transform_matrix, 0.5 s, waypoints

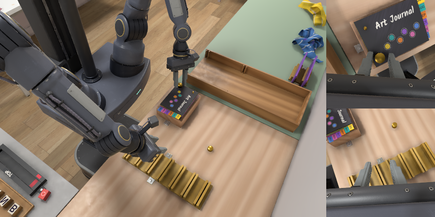R 423 -163 155, 24 56 -79, 92 -39 0, 38. L 324 170 94, 20 -31 -93, -52 -84 17, 31. Base. Camera 626 -473 849, -31 51 -80, 85 52 0
right matrix: 0.308 0.920 0.241 0.423 0.728 -0.391 0.564 -0.163 0.613 0.002 -0.790 0.155; gripper: 0.038
left matrix: 0.831 -0.520 0.197 0.324 -0.451 -0.838 -0.308 0.170 0.325 0.167 -0.931 0.094; gripper: 0.031
base: 0.000 0.000 0.000

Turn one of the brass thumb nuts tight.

right matrix: 0.308 0.920 0.241 0.423 0.727 -0.391 0.565 -0.163 0.614 0.001 -0.789 0.155
left matrix: 0.996 -0.090 0.013 0.326 -0.090 -0.996 -0.026 0.168 0.015 0.024 -1.000 0.090
